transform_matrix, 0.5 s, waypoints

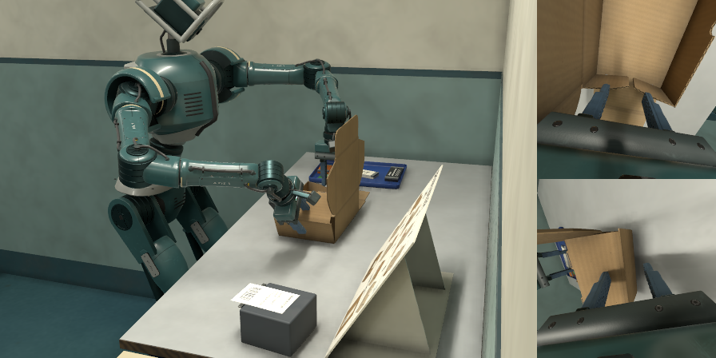R 522 -183 83, 9 67 -74, 17 -74 -65, 56. L 498 100 83, 1 -2 -100, -100 -7 -1, 55. Base. Camera 1123 -1504 699, -44 83 -33, 89 46 -3
right matrix: 0.981 0.173 0.086 0.522 0.072 -0.741 0.667 -0.183 0.179 -0.649 -0.740 0.083; gripper: 0.056
left matrix: 0.072 -0.997 0.013 0.498 -0.997 -0.072 -0.016 0.100 0.017 -0.012 -1.000 0.083; gripper: 0.055
base: 0.000 0.000 0.000

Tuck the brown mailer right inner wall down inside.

right matrix: 0.950 0.229 0.213 0.516 0.078 -0.834 0.547 -0.120 0.302 -0.503 -0.810 0.078; gripper: 0.063
left matrix: 0.071 -0.997 0.003 0.496 -0.997 -0.071 -0.010 0.101 0.011 -0.002 -1.000 0.074; gripper: 0.056
